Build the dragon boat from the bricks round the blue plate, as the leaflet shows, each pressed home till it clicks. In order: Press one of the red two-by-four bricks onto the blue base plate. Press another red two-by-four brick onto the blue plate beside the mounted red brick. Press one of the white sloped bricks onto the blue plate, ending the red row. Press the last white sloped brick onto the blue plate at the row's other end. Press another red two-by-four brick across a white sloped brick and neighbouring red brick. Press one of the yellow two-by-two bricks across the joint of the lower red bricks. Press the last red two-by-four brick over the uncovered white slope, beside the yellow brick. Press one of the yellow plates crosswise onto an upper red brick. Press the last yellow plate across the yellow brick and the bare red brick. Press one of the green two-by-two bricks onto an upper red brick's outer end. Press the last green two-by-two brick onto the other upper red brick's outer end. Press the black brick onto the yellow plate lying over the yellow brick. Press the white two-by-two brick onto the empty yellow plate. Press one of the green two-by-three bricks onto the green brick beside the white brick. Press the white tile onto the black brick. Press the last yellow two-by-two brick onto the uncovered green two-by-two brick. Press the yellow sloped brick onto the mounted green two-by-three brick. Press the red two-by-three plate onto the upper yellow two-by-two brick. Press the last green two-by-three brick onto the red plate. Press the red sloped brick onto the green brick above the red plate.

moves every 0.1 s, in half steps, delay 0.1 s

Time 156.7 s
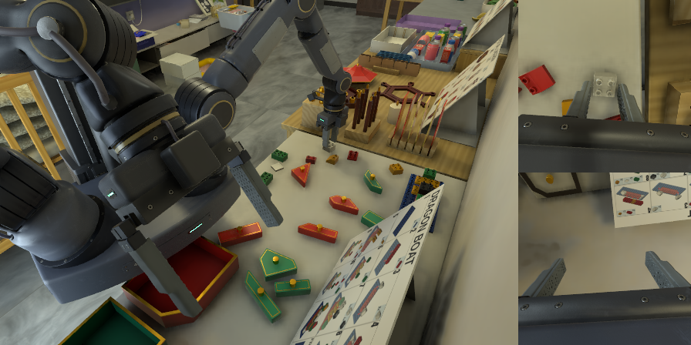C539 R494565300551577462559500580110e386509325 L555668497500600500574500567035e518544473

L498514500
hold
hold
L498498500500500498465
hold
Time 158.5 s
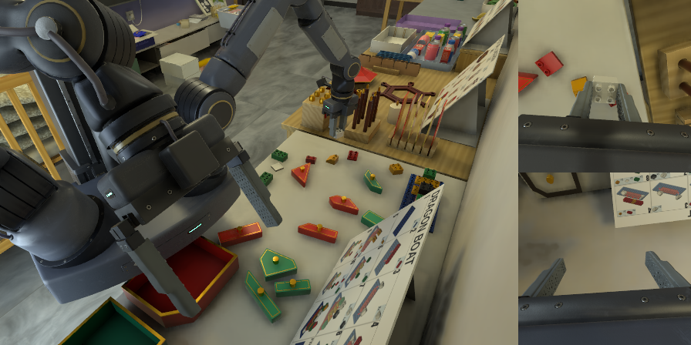C539 R493565300551577462560500580110e386509325 L563651489500600500588500548030e515535466

L589484410500552500500
L589490408500554500500
L589490406500554500500
L591488406500554498500
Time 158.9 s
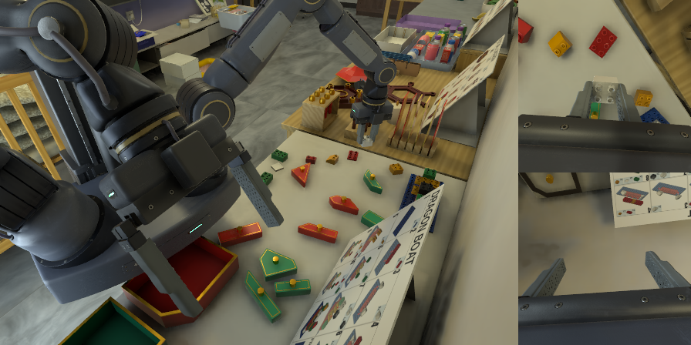C539 R494565300551577462559500580110e386509325 L583649469500600500600500510030e524539460

L591488406500554498500
L591490408500552500500e550552472
L589492410500550500500
L582494416498544498500
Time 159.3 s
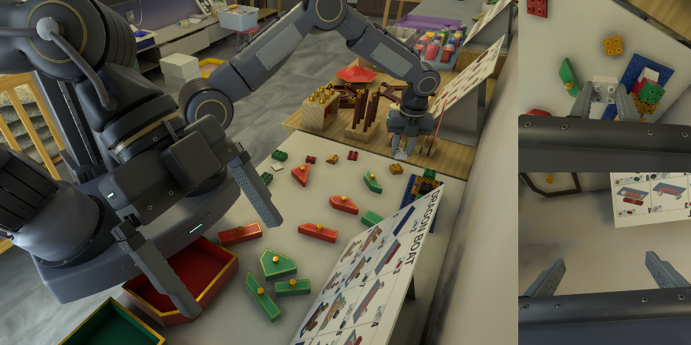C539 R494565300551577462559500580110e386509326 L603647448499600500595501470030e535550453

L572498423498536498500
L548512447500524498500
L526522470500514498500
L509514491500506498500
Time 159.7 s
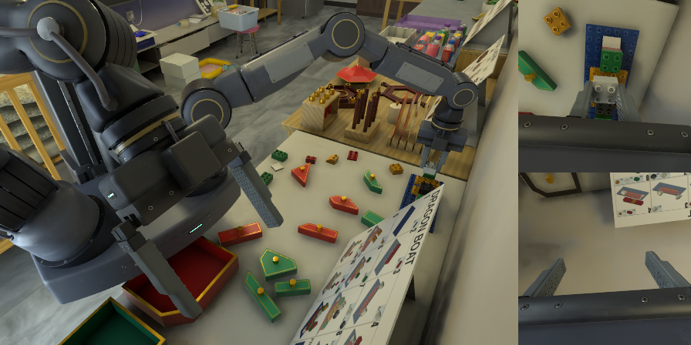C539 R494565300551577462559500580110e385509326 L615650436500600500588500452030e542561445

hold
L498496500
hold
L498500500
L496504500
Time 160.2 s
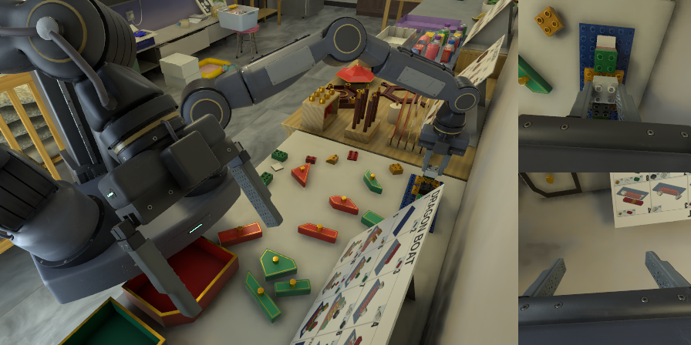C539 R494565300551577462559500580110e385509326 L615650436500600500587500451030e543562445

L494510498
L494514498
L496516500
L498514502
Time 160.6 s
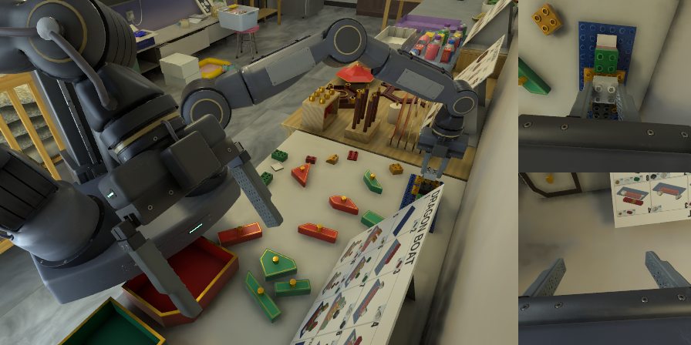C539 R494565300551577462559500580110e386509326 L615653435500600500587500451030e543563445

L498512502
L498506502
L498504502
L498502500
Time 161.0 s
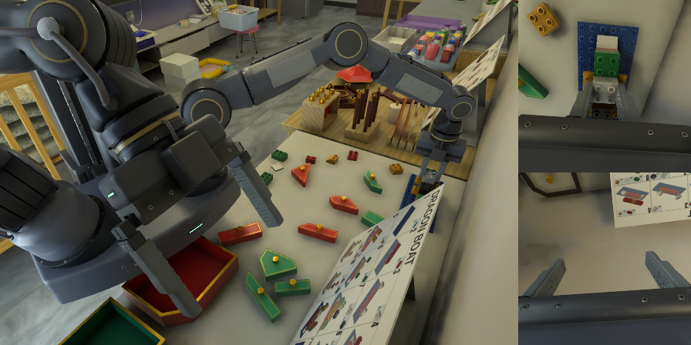C539 R494565300551577462559500580110e386509326 L615656436500600500587500451030e544564445

L498502500
L498502500
L498504500
L498508500
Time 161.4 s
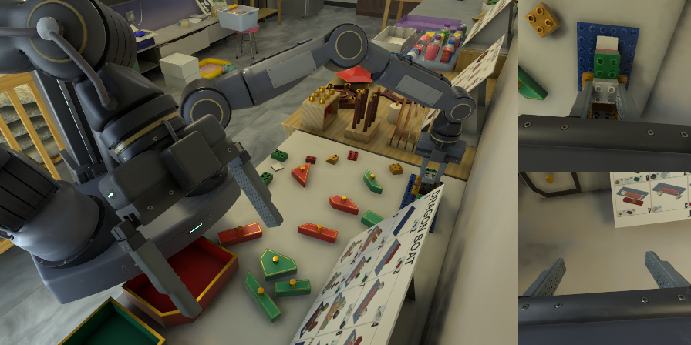C539 R494565300551577462559500580110e386509326 L615657436500600500587500451030e544565445

L496514500
L496518500
L496520500
L496518500500500502500
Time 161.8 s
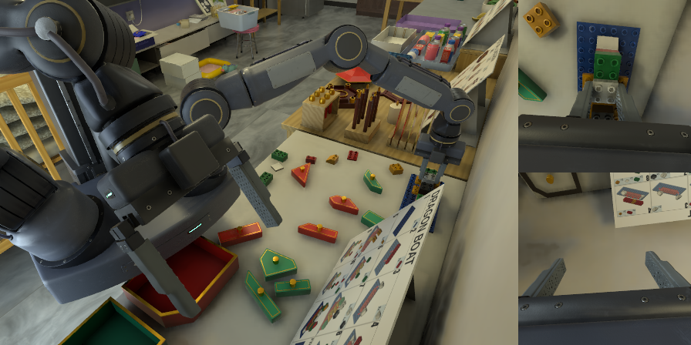C539 R493565300551577462559500580110e386509325 L615657436501600500587499451030e544566445

hold
hold
L496508500
L496500500500500500514
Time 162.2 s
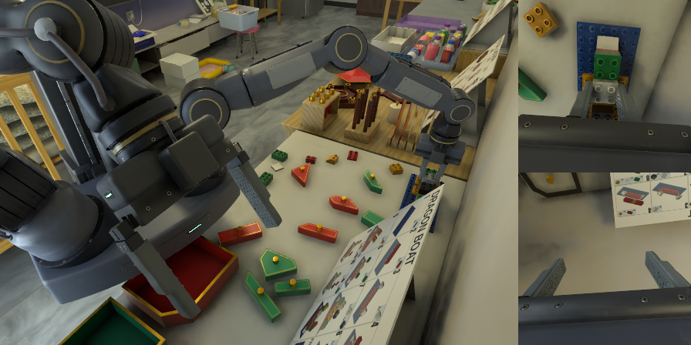C539 R493565300551577462559500580110e386509325 L615657436500600500587500451030e544566444

L496498500
hold
hold
hold
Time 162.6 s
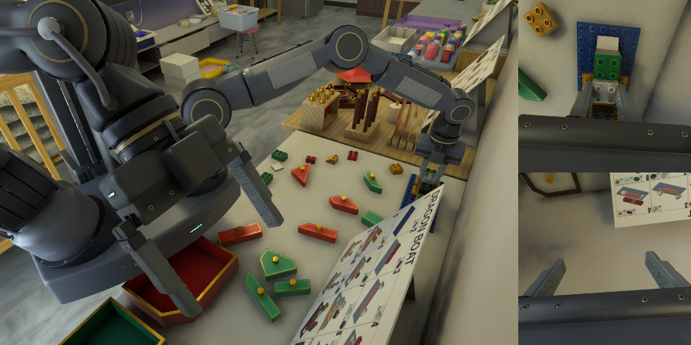C539 R494565300551577462559500580110e386509326 L615658435500600500587500451044e544566445

L498496500
hold
hold
hold
L498476500
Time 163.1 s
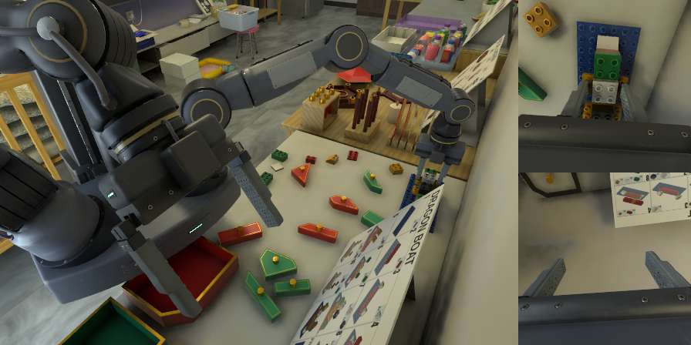C539 R494565300551577462559500580110e386509326 L615657435500600500587500451044e544565445

L496454502500496500500
L484436503502482498500
L468436506502464498495
L443458510504452498500
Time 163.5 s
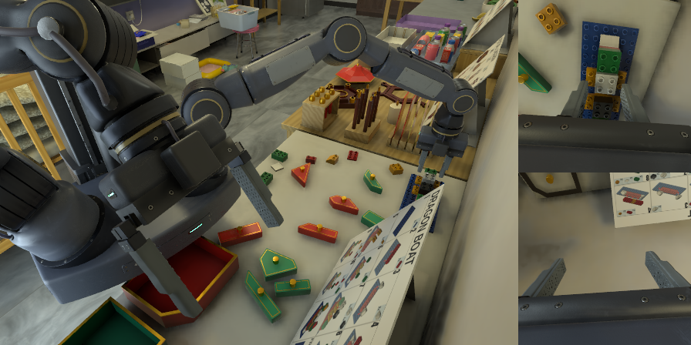C539 R494565300551577462559500580110e385509326 L613647436501600501592499460044e540555445

L421484516506444500500
L409498517506438500500
L409502517506436500500
L411504516506436500500
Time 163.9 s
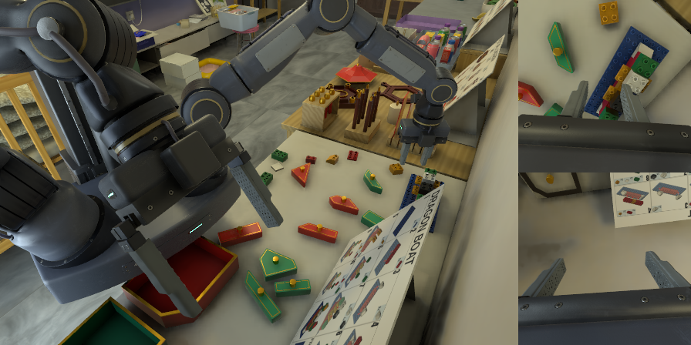C539 R494565300551577462559500580110e386509326 L596644439500600505600499502041e531540446

L415506514506436502500
L415506514506434504500
L417504514504434504500
L415504514504434504500
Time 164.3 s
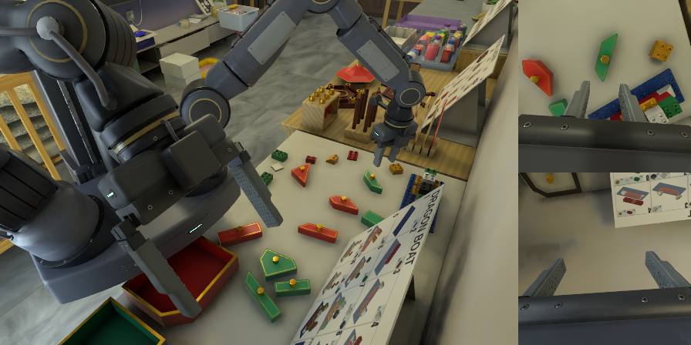C539 R494565300551577462559500580110e386509326 L578646443495600509587500549039e525531444

L419504512506436504500
L419504512506436504500
L419504512504436506500e478482504
L419504512502434506500
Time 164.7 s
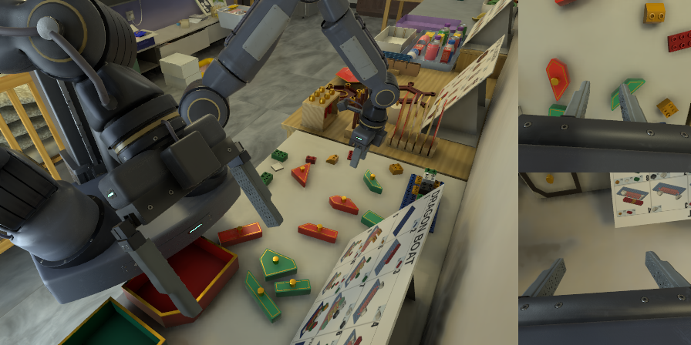C539 R494565300551577462559500580110e386509325 L561647446488599508554499584039e519526443

L421506510502436506500
L417506510502434506500
L417504510500436506500
L417504510500436506500
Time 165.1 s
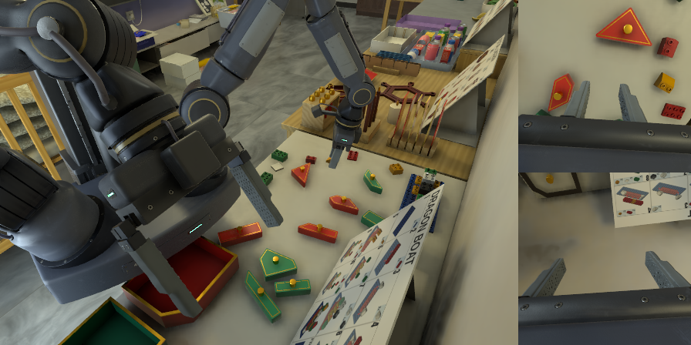C539 R494565300551577462559500580110e386509325 L543649448481598502507500600039e515523445

L417504510500436506500
L415506510497434508500
L413504512498436506500
L411504512498438506500
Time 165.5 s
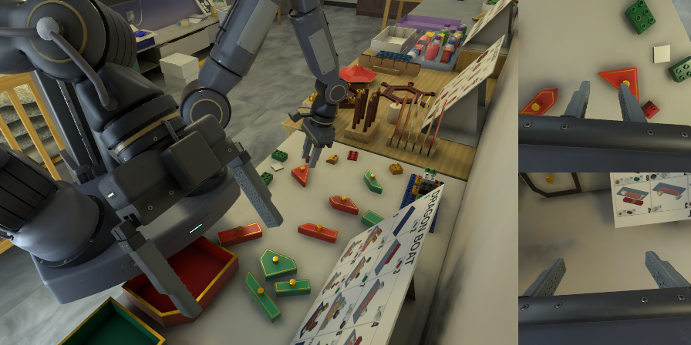C539 R494565300551577462559500580110e386509325 L526650450479597490459500591039e509520447

L409506512496438506500
L409508512496438504500
L415506512496444504500
L431504509496462502500
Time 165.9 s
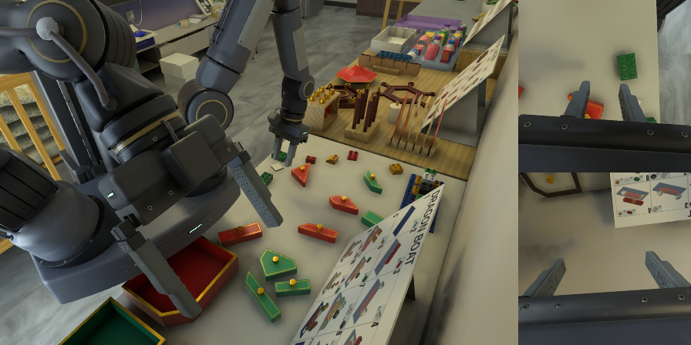C539 R494565300551577462559500580110e386509325 L506652453483596479422500563039e505519452

L451502507498478502500
L476500502
hold
L498500500500500500500
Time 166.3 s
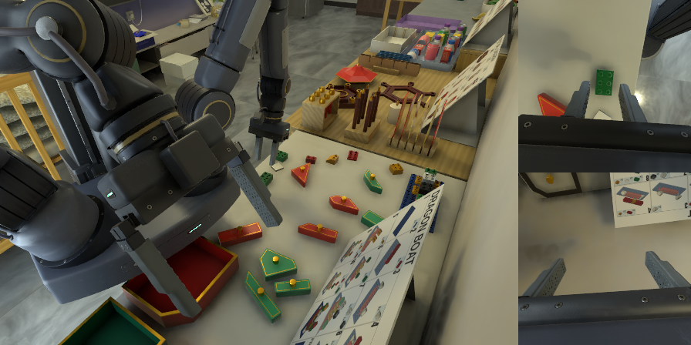C539 R493565300551577462559500580110e386509325 L498652454485596475414500551039e504519454

hold
hold
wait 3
L500500502
hold
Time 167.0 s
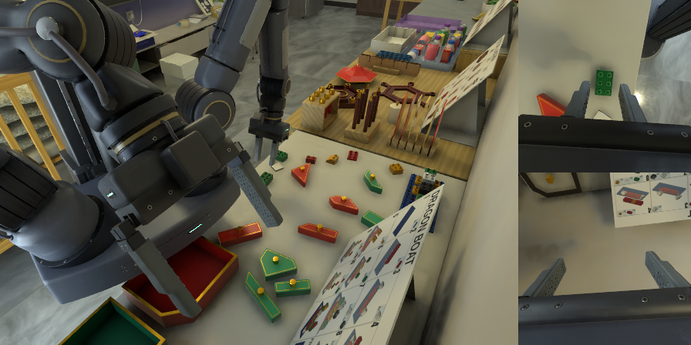C539 R493565300551577462559500580110e386509325 L498653454485596475414500551039e504520455

L498500500
hold
hold
L502520506
L503544510
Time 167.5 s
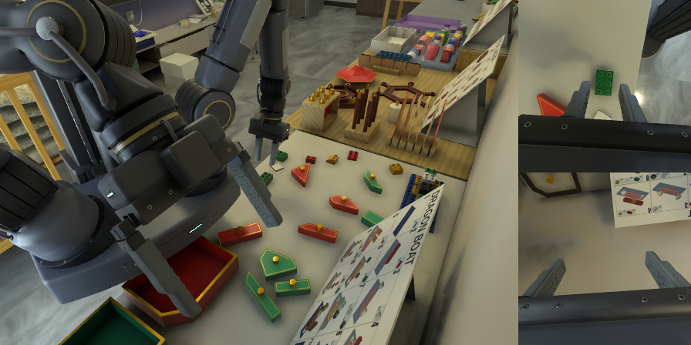C539 R493565300551577462559500580110e386509325 L498654455485596475414500551039e505521456

L503560510
L502562506
L500552502
L500536500
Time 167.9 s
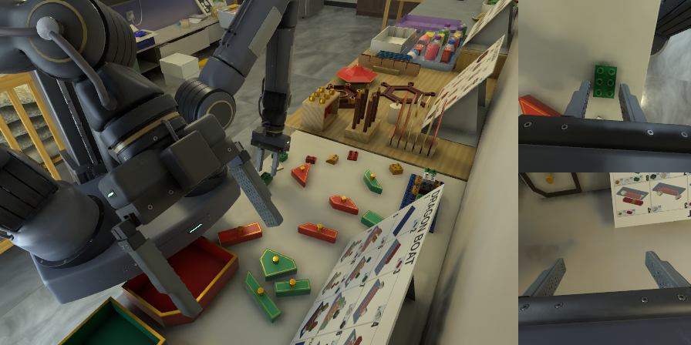C539 R494565300551577462559500580110e386509325 L499667456485595475414500551039e513533466

L500518500
hold
hold
L498498500500500500461
hold
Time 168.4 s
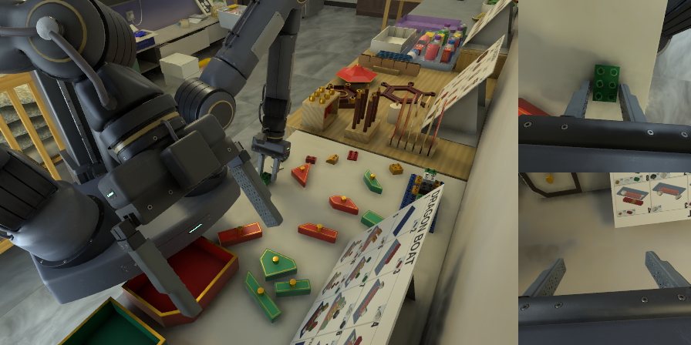C539 R494565300551577462559500580110e386509325 L499670456485596475414500551039e514536468

hold
hold
hold
hold
hold
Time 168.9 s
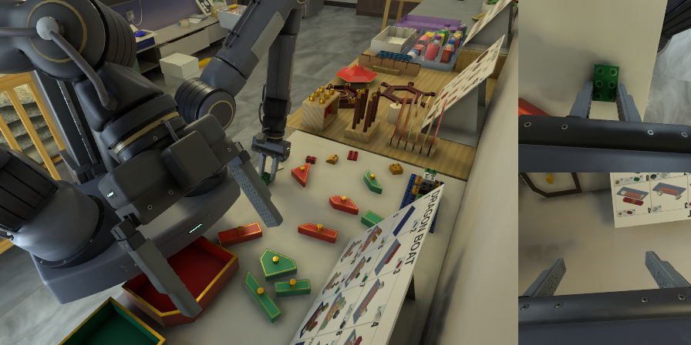C539 R494565300551577462559500580110e386509325 L499670456485596475414500551030e514536468

hold
L498478500
L500454500500504500500
L504432500500518500500
L512422499500536500500
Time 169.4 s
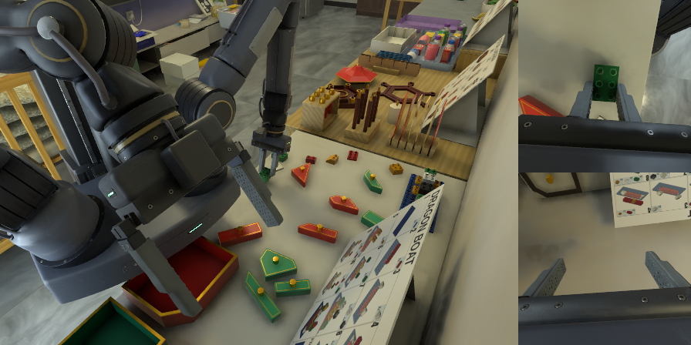C539 R494565300551577462559500580110e386509325 L500661456484596476417500556030e511527460

L538434495500550500500
L565454493500558500500
L583474492500564502500e506492472
L589488492500566500500
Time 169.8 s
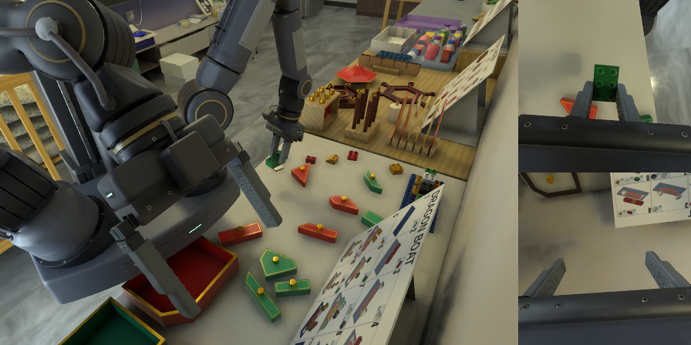C539 R493565300551577462559500580110e386509325 L513650455475596485448500585030e508520449

L587494492500564500500
L587494490500564500500
L583496492500564498500
L581496494500564498500
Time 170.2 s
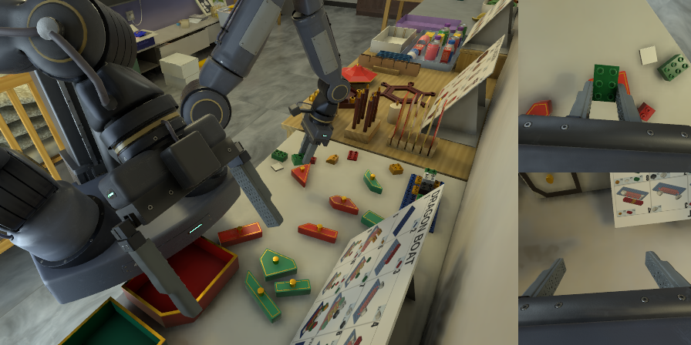C539 R494565300551577462559500580110e386509325 L532649453470596498494500600030e515523446

L581496494500564500500
L583494492500566500500
L579494494500564500500
L579494494500564498500
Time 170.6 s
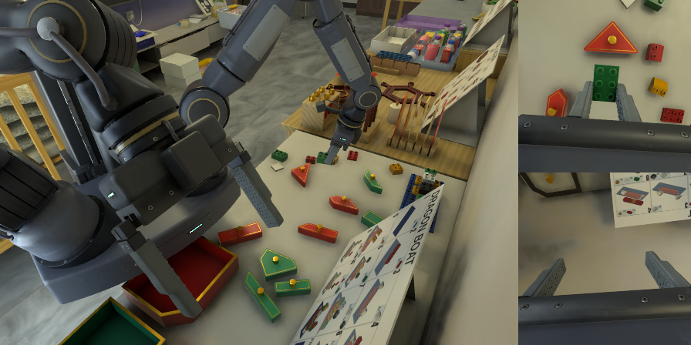C539 R494565300551577462559500580110e386509325 L550648451473595512541500591030e521528442

L581496494498564498500
L583494492498564500500
L583494492500564500500
L583494492500564498500
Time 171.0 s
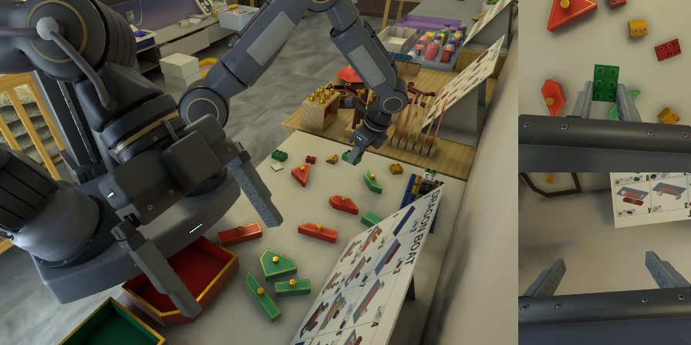C539 R494565300551577462559500580110e386509326 L568648449481596523579501561030e527533440

L587494490500566498500
L589494490500566498500
L587494488500564498500
L591494488500564498500
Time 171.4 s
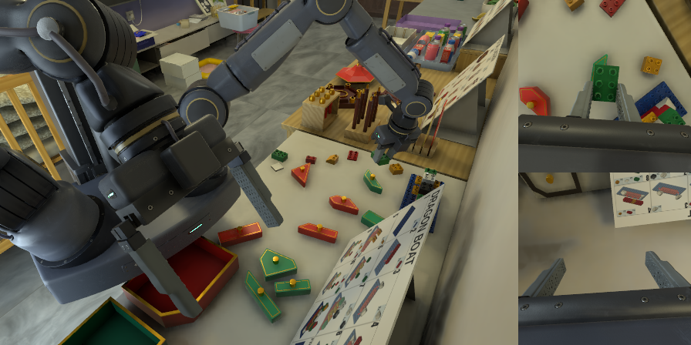C539 R494565300551577462559500580110e386509326 L588647447495596529599501516030e532539439

L595494489500564498500
L597494487500564498500
L597498487500562498500
L587504488500554500500
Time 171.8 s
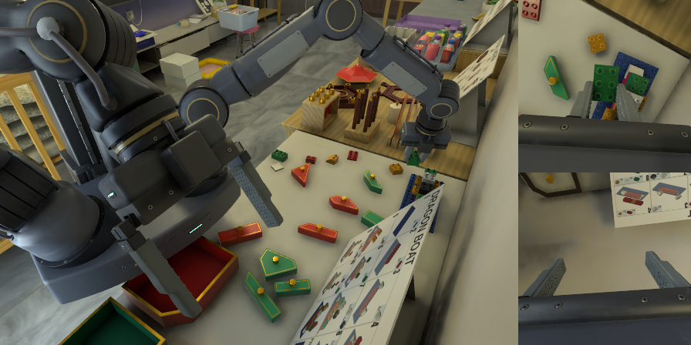C539 R494565300551577462559500580110e386509326 L610646444509596528595500469030e538549438

L561514490500538500500
L532520494500520498500
L512514499
hold
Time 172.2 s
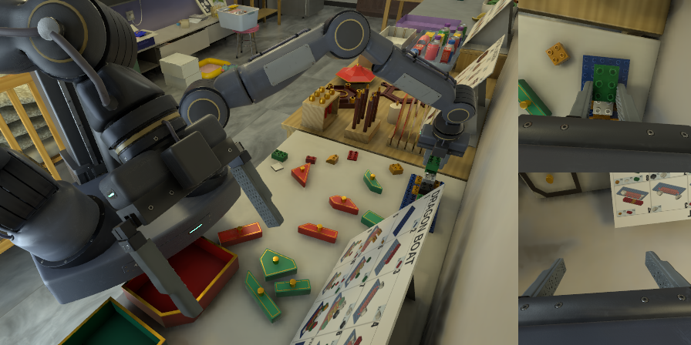C539 R494565300551577462559500580110e385509326 L619650442514596526587500451030e542557438

hold
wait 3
L496496500
hold
hold
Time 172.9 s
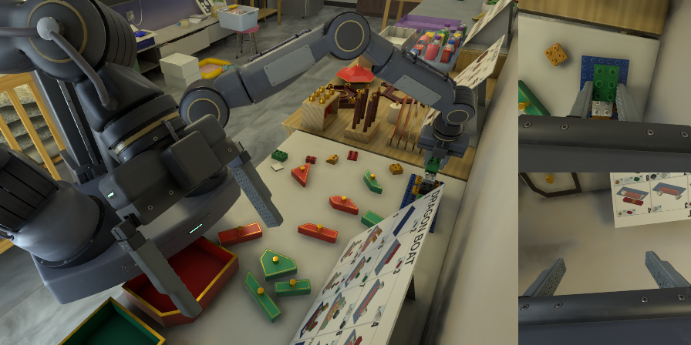C539 R494565300551577462559500580110e386509326 L619650443514596526587500452030e542556438

hold
L498504500
L498510500
L498508500
L498504500
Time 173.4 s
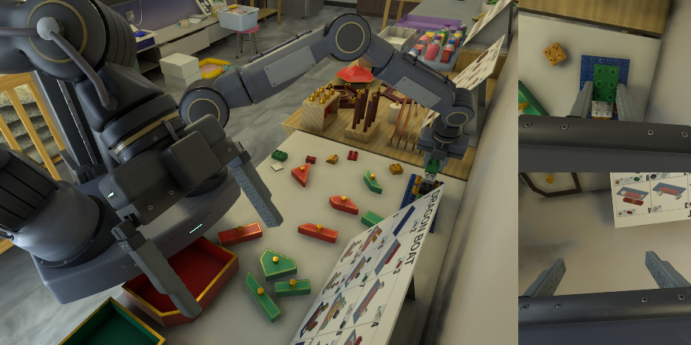C539 R494565300551577462559500580110e386509326 L619652442514596526587500452030e543557438

hold
L496500500
L496500500
L498500500
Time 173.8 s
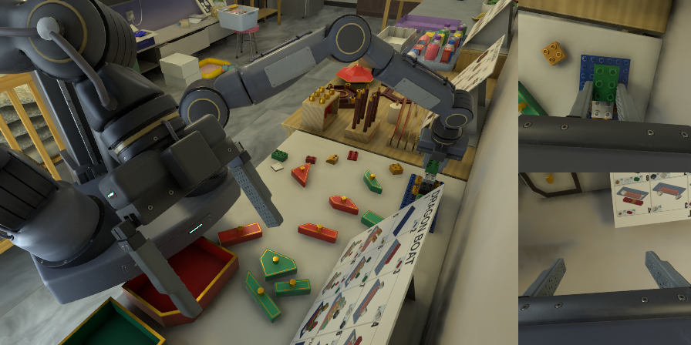C539 R494565300551577462559500580110e386509326 L619652442514596526587500452030e543558438

L498500500
L498502500
L498508500
L498512500
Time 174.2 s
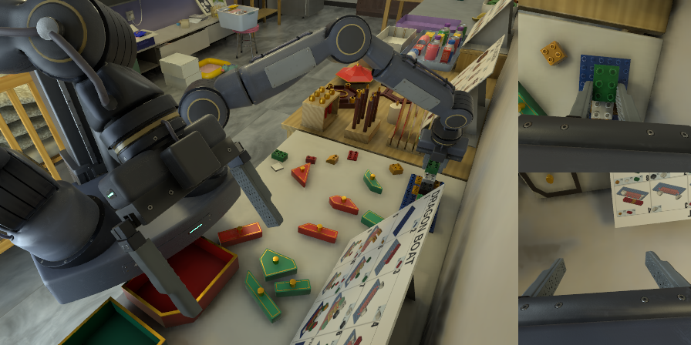C539 R493565300551577462559500580110e386509326 L619653442514596526588500452030e543558438

L498516500
L498520500498502500500
hold
hold
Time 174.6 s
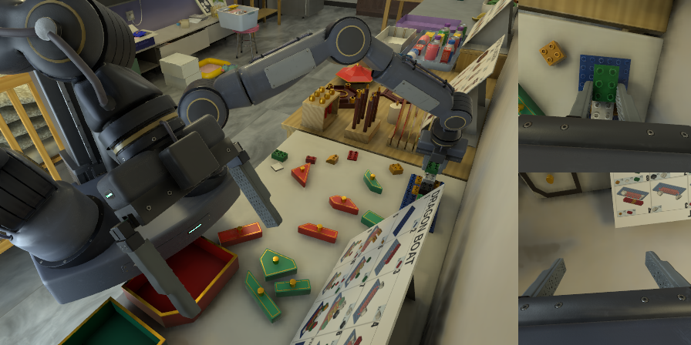C539 R493565299551577462559500580110e386509325 L619654442514596526587500451030e543559438

hold
L496506500
L496498500500500500514
hold
L496496500
hold
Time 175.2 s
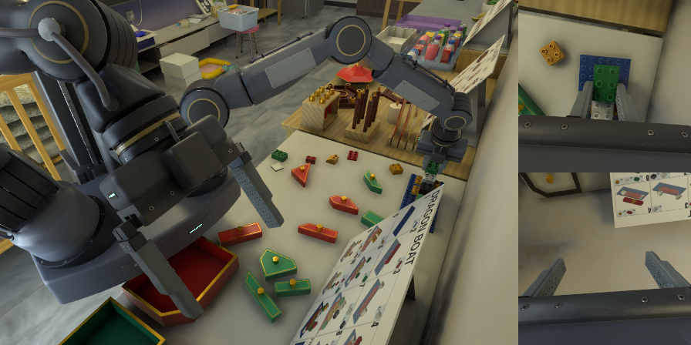C539 R494565300551577462559500580110e386509326 L619654442514596526587500451043e543558438

hold
hold
L498476500
L494452502500498500500
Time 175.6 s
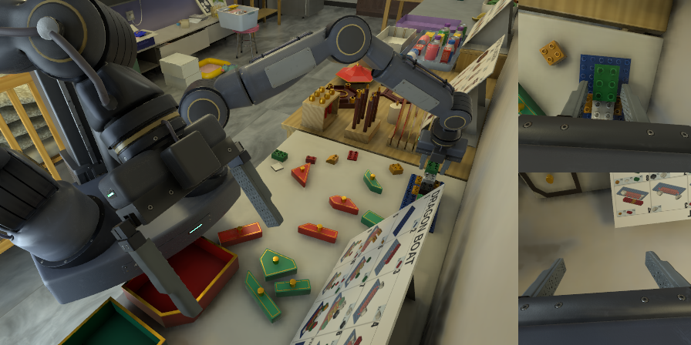C539 R494565300551577462559500580110e386509326 L619653442514596526587500451044e543557438

L482438503498484500500
L463440507498470502495
L437460518498456502500
L410488524496446502500e469450518
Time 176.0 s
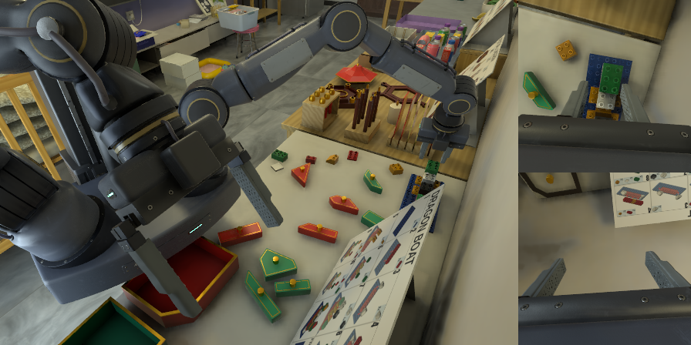C539 R494565300551577462559500580110e386509326 L614641444510596527594500465044e538547439

L398504527496440500500e467454520
L394510526496434500500
L396512527496434502500
L400510525494436502500
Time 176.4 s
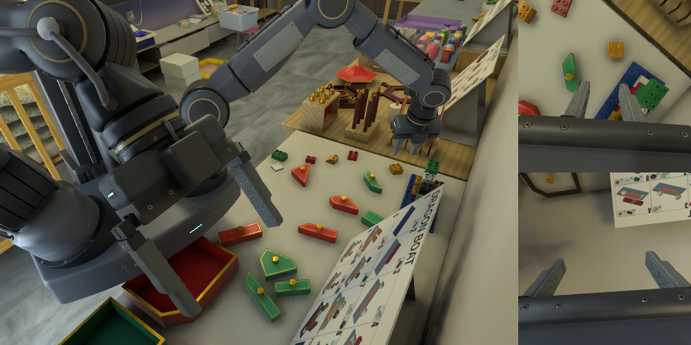C539 R494565300551577462559500580110e386509326 L592643449498597525599499511039e530538442

L400512523494434500500
L404512523496432498500
L408510521496434498500
L406510519496434498500
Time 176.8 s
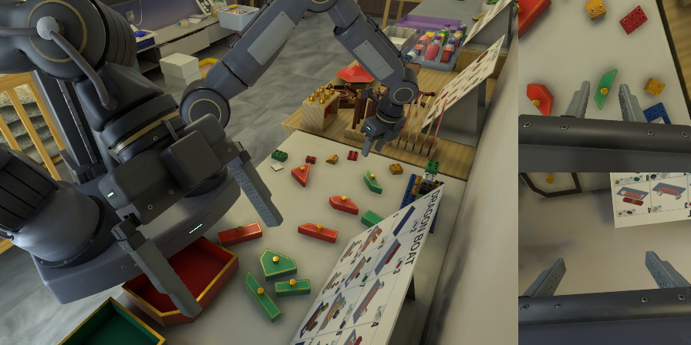C539 R494565300551577462559500580110e386509326 L572645455488598518582500557039e523531445

L406510521496434498500
L408510521498434498500
L408510521498434498500
L406510521498434496500
